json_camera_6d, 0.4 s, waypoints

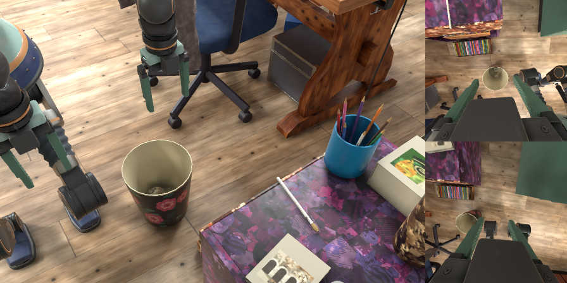R -289 53 672, 5 65 76, -83 45 -33, 57. L -101 -98 872, 1 67 74, -83 42 -37, 80. Camera 845, 0 -66 -75
{"right": {"position": [-0.289, 0.053, 0.672], "rotation": [0.552, 0.618, -0.560, -0.832, 0.448, -0.326], "gripper": 0.057}, "left": {"position": [-0.101, -0.098, 0.872], "rotation": [0.565, 0.608, -0.557, -0.825, 0.423, -0.375], "gripper": 0.080}}

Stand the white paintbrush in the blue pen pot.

{"right": {"position": [-0.249, 0.031, 0.706], "rotation": [0.458, 0.624, -0.633, -0.837, 0.542, -0.071], "gripper": 0.024}, "left": {"position": [-0.038, -0.044, 0.916], "rotation": [0.539, 0.532, -0.653, -0.840, 0.399, -0.367], "gripper": 0.044}}
